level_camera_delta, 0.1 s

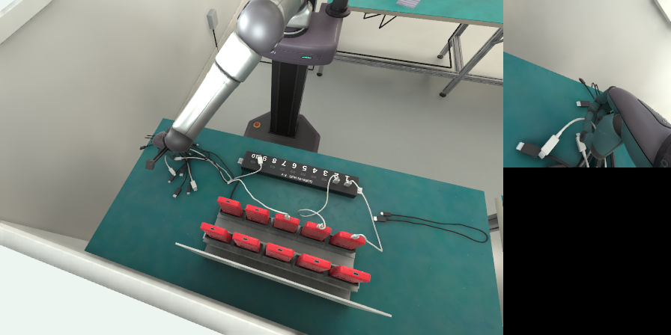R -350 723 431, -8 100 4, -79 -9 61, 0, tips 17 39 105, 20 49 107, 7 45 63, -10 43 56, -22 42 51. Base. Camera 754, -5 89 45, 100 6 0

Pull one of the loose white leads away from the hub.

R493508505500525500500t501509496i502493495m500500500r500500500l501499500 B500500500
